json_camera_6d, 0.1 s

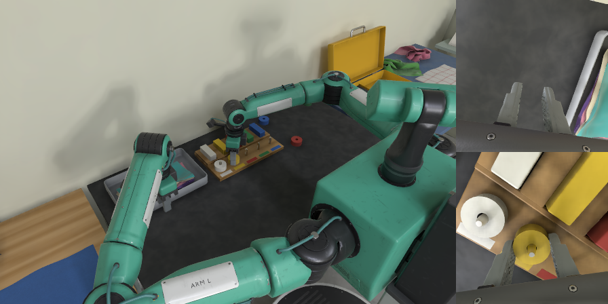R 23 23 1293, 0 76 65, 15 -64 75, 42. L -181 145 952, 0 75 66, -60 -53 60, 26. Base. Camera 1748, 0 -76 -65
{"right": {"position": [0.023, 0.023, 1.293], "rotation": [-0.988, -0.099, 0.119, 0.155, -0.644, 0.749], "gripper": 0.042}, "left": {"position": [-0.181, 0.145, 0.952], "rotation": [-0.803, 0.394, -0.447, -0.596, -0.533, 0.601], "gripper": 0.026}, "base": [0.000, 0.000, 0.000]}

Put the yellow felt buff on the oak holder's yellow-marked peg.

{"right": {"position": [0.023, 0.023, 1.293], "rotation": [-0.988, -0.099, 0.119, 0.155, -0.643, 0.750], "gripper": 0.054}, "left": {"position": [-0.181, 0.145, 0.952], "rotation": [-0.803, 0.393, -0.448, -0.596, -0.532, 0.601], "gripper": 0.026}, "base": [0.000, 0.000, 0.000]}
